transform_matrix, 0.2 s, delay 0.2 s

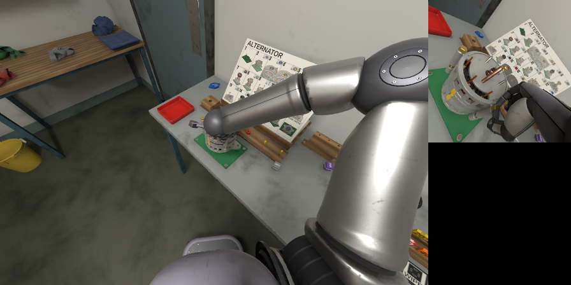R 470 -92 152, 0 0 -100, 79 -61 0, 3, tips 15 26 90, 15 47 92, 5 36 60, -8 33 53. Base. Head -6 54. Camera 124 -9 613, 58 -6 -81, -10 -100 0
matrix: 0.610 0.792 0.001 0.470 0.792 -0.610 -0.003 -0.092 -0.001 0.003 -1.000 0.152; gripper: 0.003; thumb: 0.015 0.026 0.090; index: 0.015 0.047 0.092; middle: 0.005 0.036 0.060; ring: -0.008 0.033 0.053
base: 0.000 0.000 0.000
head: -0.098 0.949

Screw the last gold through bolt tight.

matrix: 0.977 0.214 0.001 0.469 0.214 -0.977 0.000 -0.091 0.001 0.000 -1.000 0.152; gripper: 0.000; thumb: 0.015 0.038 0.085; index: 0.018 0.033 0.084; middle: 0.005 0.036 0.056; ring: -0.008 0.033 0.050
